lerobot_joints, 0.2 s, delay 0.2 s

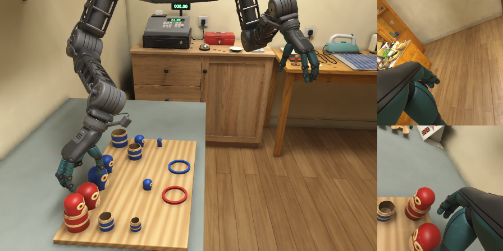R joints -5 30 3 88 -6 -76 80, 430 -544 907, 0 1 -100, 22 -98 -1, 71, tips 15 4 124, 24 90 126, 7 90 126, -10 40 66. L joints 8 13 -22 122 0 -90 25, 490 146 1104, 0 0 -100, -100 0 0, 96, tips 15 12 123, 21 -106 124, 4 -106 125, -13 -107 122. Torso joints 570. Base. Camera 1116 -647 1405, -75 47 -47, 52 85 1
{"right_j1.pos": -4.8, "right_j2.pos": 29.8, "right_j3.pos": 2.9, "right_j4.pos": 87.9, "right_j5.pos": -5.8, "right_j6.pos": -76.2, "right_j7.pos": 79.8, "right_grip.pos": 74, "right_thumb_x.pos": 15.1, "right_thumb_y.pos": 3.9, "right_thumb_z.pos": 124.5, "right_index_x.pos": 24.0, "right_index_y.pos": 90.0, "right_index_z.pos": 125.9, "right_middle_x.pos": 6.9, "right_middle_y.pos": 90.1, "right_middle_z.pos": 125.6, "right_ring_x.pos": -9.7, "right_ring_y.pos": 40.5, "right_ring_z.pos": 66.0, "left_j1.pos": 8.1, "left_j2.pos": 13.2, "left_j3.pos": -21.8, "left_j4.pos": 121.5, "left_j5.pos": 0.4, "left_j6.pos": -90.0, "left_j7.pos": 25.4, "left_grip.pos": 100, "left_thumb_x.pos": 15.0, "left_thumb_y.pos": 12.0, "left_thumb_z.pos": 123.1, "left_index_x.pos": 21.1, "left_index_y.pos": -105.6, "left_index_z.pos": 124.2, "left_middle_x.pos": 4.0, "left_middle_y.pos": -106.2, "left_middle_z.pos": 125.3, "left_ring_x.pos": -12.6, "left_ring_y.pos": -106.9, "left_ring_z.pos": 121.5, "t1.pos": 570.4, "forward.pos": 0.0, "left.pos": 0.0, "turn_left.pos": 0.0}

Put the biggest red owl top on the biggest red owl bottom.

{"right_j1.pos": -4.7, "right_j2.pos": 29.6, "right_j3.pos": 2.8, "right_j4.pos": 87.0, "right_j5.pos": -6.0, "right_j6.pos": -75.6, "right_j7.pos": 79.9, "right_grip.pos": 74, "right_thumb_x.pos": 15.4, "right_thumb_y.pos": 4.1, "right_thumb_z.pos": 124.5, "right_index_x.pos": 24.0, "right_index_y.pos": 90.1, "right_index_z.pos": 125.9, "right_middle_x.pos": 6.8, "right_middle_y.pos": 90.8, "right_middle_z.pos": 125.5, "right_ring_x.pos": -9.7, "right_ring_y.pos": 40.5, "right_ring_z.pos": 66.3, "left_j1.pos": 8.1, "left_j2.pos": 13.2, "left_j3.pos": -21.9, "left_j4.pos": 121.5, "left_j5.pos": 0.3, "left_j6.pos": -90.0, "left_j7.pos": 25.4, "left_grip.pos": 100, "left_thumb_x.pos": 15.0, "left_thumb_y.pos": 12.0, "left_thumb_z.pos": 123.1, "left_index_x.pos": 21.1, "left_index_y.pos": -105.6, "left_index_z.pos": 124.2, "left_middle_x.pos": 4.0, "left_middle_y.pos": -106.2, "left_middle_z.pos": 125.3, "left_ring_x.pos": -12.6, "left_ring_y.pos": -106.9, "left_ring_z.pos": 121.5, "t1.pos": 570.4, "forward.pos": 0.1, "left.pos": 0.0, "turn_left.pos": 0.0}
